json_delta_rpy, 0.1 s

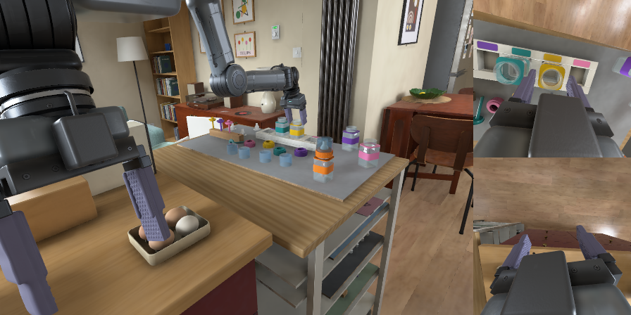R 386 -342 279, 33 -9 -94, -2 -100 9, 94. L 156 715 119, 7 29 -95, 97 -23 0, 63. Base. Camera 588 -433 436, -52 77 -37, 84 53 -7

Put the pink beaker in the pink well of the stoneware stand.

{"left": {"position": {"x": 10.2, "y": -5.2, "z": 16.4}, "rotation": {"roll": -0.9, "pitch": 0.5, "yaw": -1.5}, "grip": 0.77}}
